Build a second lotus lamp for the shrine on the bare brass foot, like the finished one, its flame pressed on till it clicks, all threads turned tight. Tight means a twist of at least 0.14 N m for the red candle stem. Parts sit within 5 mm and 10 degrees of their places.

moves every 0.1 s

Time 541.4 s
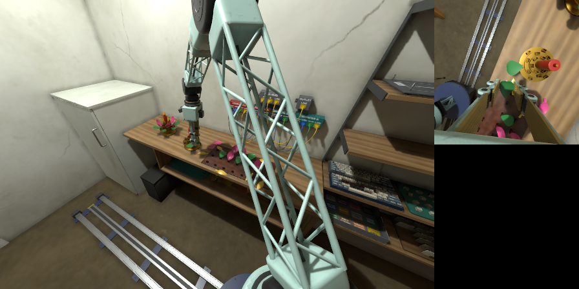C537 R465636446498600496524504597041e502484360 E480537

R460496521502464502500
R457496523502464503500
R456499524502467503500
R457503522502474502500
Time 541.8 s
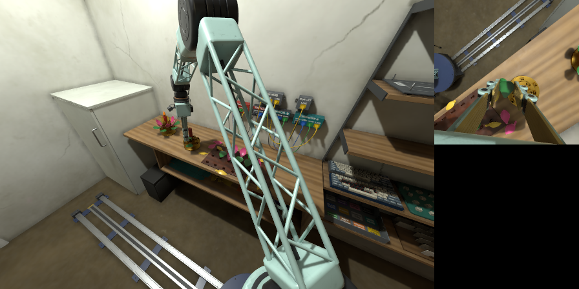C537 R445634456498600496467503594041e492494366 E480537

R462508519502482502500
R473514514501489502500
R482519510501495502500
R492519505
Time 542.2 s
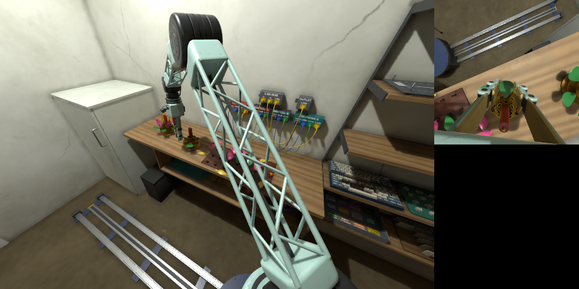C537 R433639462498600496450503586041e484504372 E480537

R498514502
R501508500
R500505500
R500502500
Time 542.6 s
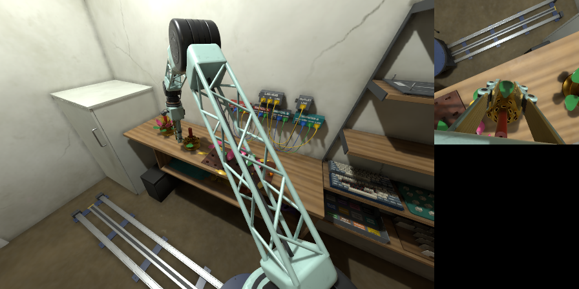C537 R432644463497600496450502587041e484505373 E480537

R500500500501500500500
hold
R500500500
hold
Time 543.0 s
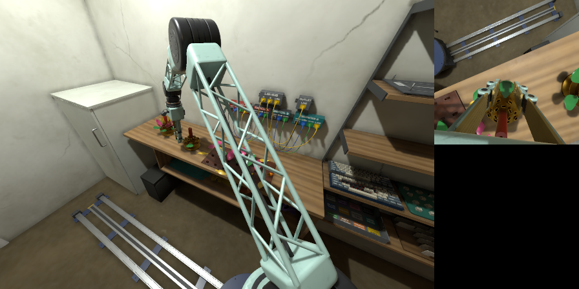C537 R432644463497600497450501587041e484505372 E480537

hold
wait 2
R500500500500501500500
R500502500
R500504500
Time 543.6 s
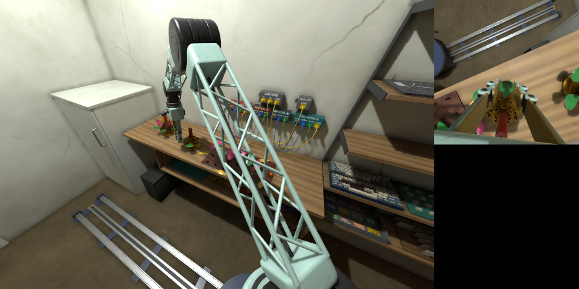C537 R432644463497600497451501587041e484505372 E480537

R500506500
R500506500
R500506500
R500506500
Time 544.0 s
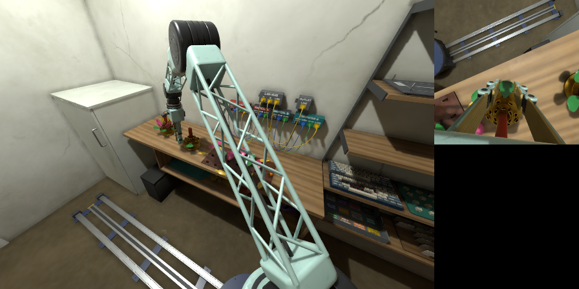C537 R432646463497600497451501587041e484506373 E480537

R500506500
R500506500
R500505500
hold
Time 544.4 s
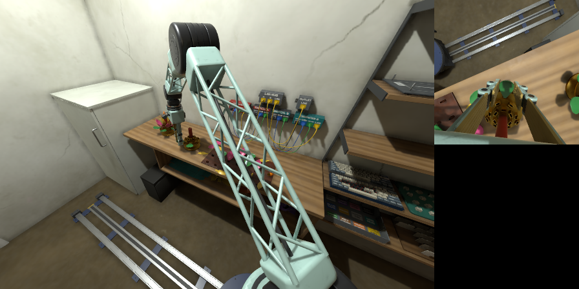C537 R432649463497600497451501587041e483507374 E480537

hold
hold
R500500500500500500515
hold
hold
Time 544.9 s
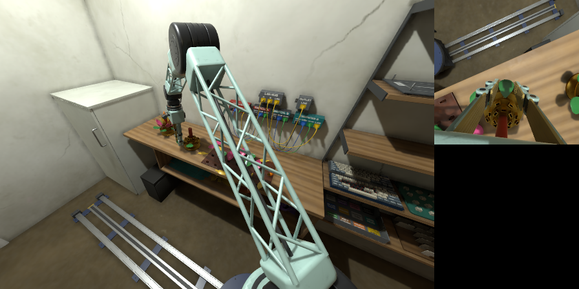C537 R432649463497600497451501587054e483507374 E480537

hold
hold
hold
R500493500
R501484501
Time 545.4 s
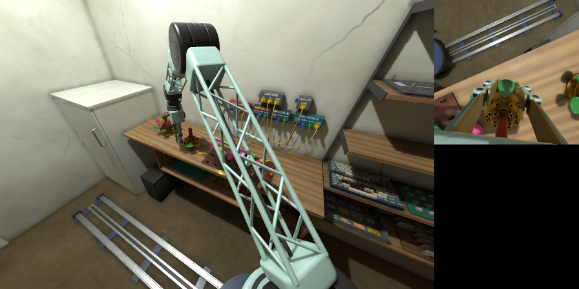C537 R432648463497600497451501587056e483507373 E480537

R502471501
R502464500
R504458500
R508457500499499499500
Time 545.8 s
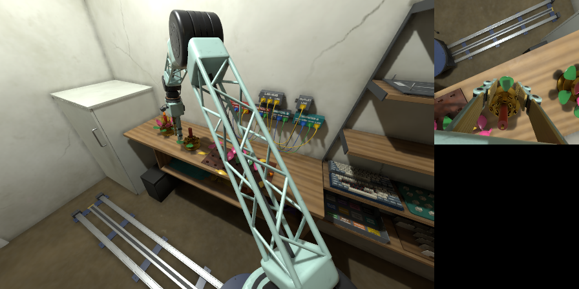C537 R433634463497600498451500587056e486501370 E480537

R513459501499498499500
R517463501499498499460
R522471501500498499500
R526478500499498498500
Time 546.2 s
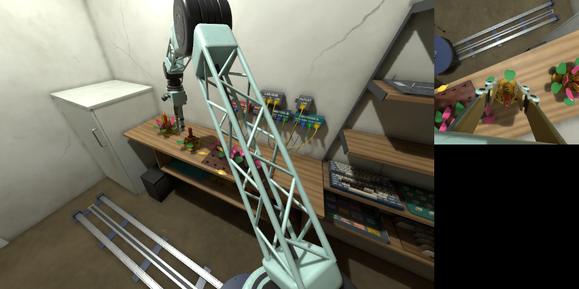C537 R440619463498600498448501586042e491494366 E480537

R531486499
R535493501499498499500
R540501500500498499500
R540507500500498498500
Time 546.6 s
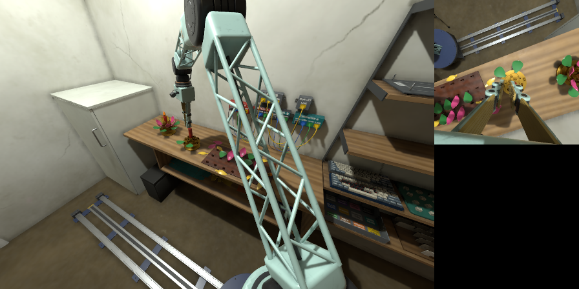C537 R454615463499600497446502584016e499489364 E480537

R539513499499498498500
R537517500499497498500
R533524501
R529529500500498498500
